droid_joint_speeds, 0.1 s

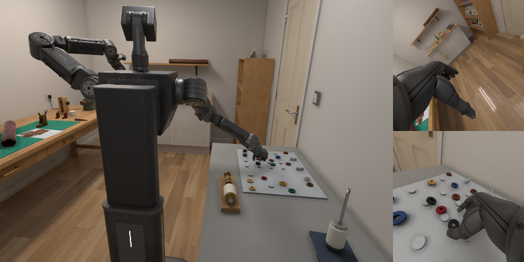R joints 65 0 119 84 -11 -45 -48, 446 -558 45, 42 11 -90, 27 -96 1, 30, tips 13 10 105, 13 69 105, 5 37 62, -8 34 55, -18 33 50. L joints -8 121 30 125 98 -63 52, 443 266 485, 0 0 -100, -100 0 0, 81, tips 13 10 103, 18 -89 104, 3 -89 105, -11 -90 102, -24 -88 86. Torso joints 832. Base. Camera -825 -333 626, 94 12 -31, 13 -99 2

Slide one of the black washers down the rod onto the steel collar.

[-0.19, 0.06, 0.04, -0.27, 0.15, 0.13, -0.03, 0.69, 0.006, 0.050, 0.000, 0.000, -0.052, 0.000, 0.000, 0.000, 0.000, 0.000, 0.000, 0.000, 0.000, 0.000, 0.000, 0.00, 0.00, 0.00, 0.00, 0.00, 0.00, 0.00, 0.00, 0.000, 0.000, 0.000, 0.000, 0.000, 0.000, 0.000, 0.000, 0.000, 0.000, 0.000, 0.000, 0.000, 0.000, 0.000, 0.000, 0.000, 0.000, 0.00]
